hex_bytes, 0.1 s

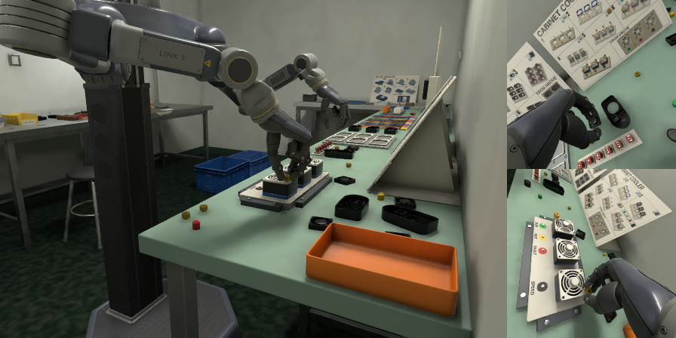R 68 196 696, 0 100 0, 92 0 39, 7, tips 15 36 124, 23 58 126, 6 57 125, -10 43 56, -22 42 51. L 275 168 1210, 0 100 0, -88 0 47, 23, tips 15 -28 124, 24 -66 126, 6 -66 126, -10 -40 66, -21 -39 59. Base. Camera 267, 0 26 97, 100 0 0

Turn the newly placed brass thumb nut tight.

7FF7FD80C81B7FD954FFF800800800800800800800800800800800800800800800800800800800800800C3B800800800800800800800800800800800800800800800800800800
